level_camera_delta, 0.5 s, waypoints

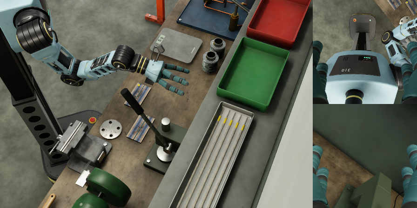R 53 1017 764, 92 27 -28, -9 -56 -83, 112, tips 19 -66 131, 19 66 131, -19 66 131, -19 -66 131. L -300 709 1121, 0 100 0, 31 0 -95, 112, tips 19 66 131, 19 -66 131, -19 -66 131, -19 66 131. Camera 1374, -3 83 55, 100 4 0

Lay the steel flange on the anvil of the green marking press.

R422620544469472570500t500500500i500500500m500500500r500500500 L500500500
